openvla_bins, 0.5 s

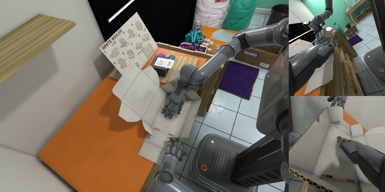R 202 57 890, 17 53 83, -66 69 -30, 29, tips 57 103 74, 34 144 95, 6 152 102, -22 144 97. L 136 317 704, 23 37 90, -34 90 -28, 28, tips 58 -103 74, 33 -142 96, 6 -153 102, -22 -144 98. Camera 1641, -14 -57 -81

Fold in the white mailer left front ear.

128 128 128 128 128 128 36 128 128 128 128 128 128 128 129 128 128 128 128 128 130 128 138 117 105 75 128 128 128 128 128 128 128 128 128 128 128 128
